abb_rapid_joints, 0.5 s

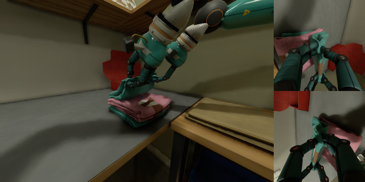R joints 77 90 -51 125 -108 46 22, 546 -212 154, 60 38 -71, -49 -53 -69, 1, tips 0 -8 145, 12 10 145, -12 10 147. L joints 134 12 -93 90 -106 98 128, 487 -99 151, 63 30 -72, 67 27 70, 2, tips 0 8 145, 12 -12 146, -12 -11 146. Torso joints 411. Base. Head -17 14. Camera 189 -27 190, 93 -29 -25, -29 -96 0
T_ROB_R: MoveAbsJ [77.0,90.3,-51.0,125.2,-108.4,46.4,22.0], vmax, fine, tool0;
T_ROB_R: g_MoveTo 0.9;
T_ROB_R: Set_thumb [0.0,-8.3,144.6];
T_ROB_R: Set_index [11.5,9.9,144.5];
T_ROB_R: Set_middle [-11.5,9.6,146.7];
T_ROB_L: MoveAbsJ [133.7,12.5,-92.6,90.2,-106.0,98.1,127.5], vmax, fine, tool0;
T_ROB_L: g_MoveTo 2.5;
T_ROB_L: Set_thumb [0.0,8.2,145.0];
T_ROB_L: Set_index [11.5,-12.2,145.7];
T_ROB_L: Set_middle [-11.5,-10.6,145.7];
Set_torso [410.8];
Set_base [0.0,0.0,0.0];
Set_head [-17.1,14.4];

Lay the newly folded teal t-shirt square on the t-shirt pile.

T_ROB_R: MoveAbsJ [70.6,93.2,-51.7,129.1,-115.5,41.2,26.2], vmax, fine, tool0;
T_ROB_R: g_MoveTo 0.0;
T_ROB_R: Set_thumb [0.0,16.4,130.0];
T_ROB_R: Set_index [11.5,-5.1,137.8];
T_ROB_R: Set_middle [-11.5,-12.6,135.2];
T_ROB_L: MoveAbsJ [131.6,8.4,-94.2,90.5,-107.2,98.5,132.0], vmax, fine, tool0;
T_ROB_L: g_MoveTo 0.2;
T_ROB_L: Set_thumb [0.0,-17.3,128.8];
T_ROB_L: Set_index [11.5,8.3,136.8];
T_ROB_L: Set_middle [-11.5,9.4,136.1];
